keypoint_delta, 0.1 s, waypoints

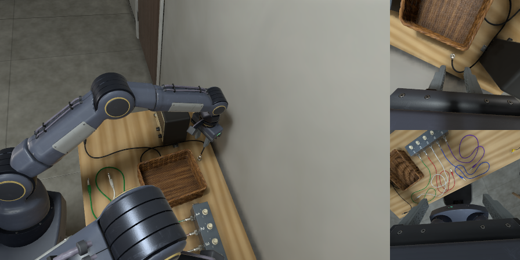R -10 507 72, 0 100 0, -9 0 -100, 110. L 152 845 552, -1 100 0, -67 -1 74, 36. Base. Camera 1791, 12 81 57, 99 -15 0

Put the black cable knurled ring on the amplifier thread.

R500500500 L514557504502500501504499502
